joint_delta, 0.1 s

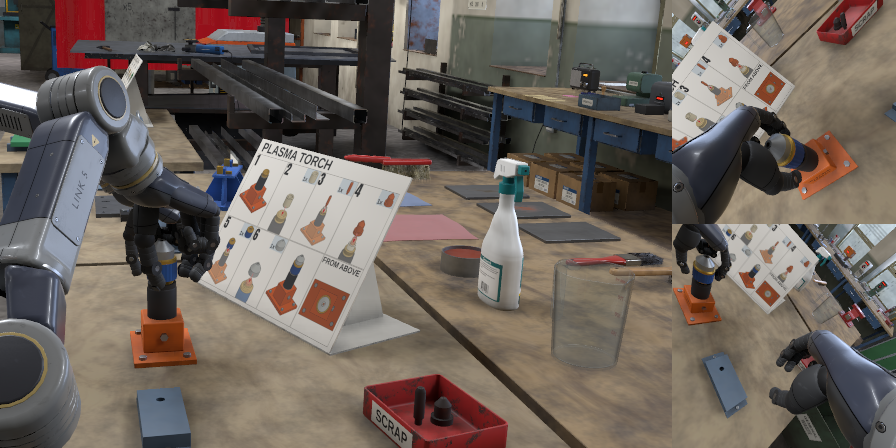R joints 60 66 -56 120 60 -96 27, 453 -220 218, 5 2 -100, 97 23 5, 31, tips 15 24 124, 23 69 125, 6 70 126, -10 40 66, -21 39 60. L joints 32 94 -97 90 70 -53 42, 567 60 133, 0 0 -100, -91 42 0, 51, tips 15 -14 124, 24 -79 126, 6 -79 125, -10 -40 66, -22 -39 60. Torso joints 615. Base. Camera 26 -1096 527, 58 78 -25, 81 -59 4

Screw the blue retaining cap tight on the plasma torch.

R500500500500500500500501t500500500m500500500r500500500l500500499 L437511490506399362794499t500500500i500499500m500500500r500500499l500500500 B500500500
